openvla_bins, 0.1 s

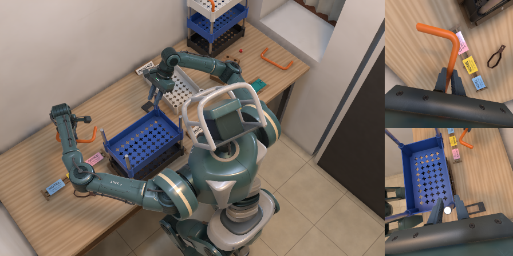R -162 -118 1665, -37 75 54, -68 -62 39, 27. L -502 53 1709, 0 55 84, -1 84 -55, 13. Base. Camera 2317, 1 -55 -84

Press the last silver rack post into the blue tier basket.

129 119 118 129 132 132 63 128 128 128 128 128 128 0 128 128 128
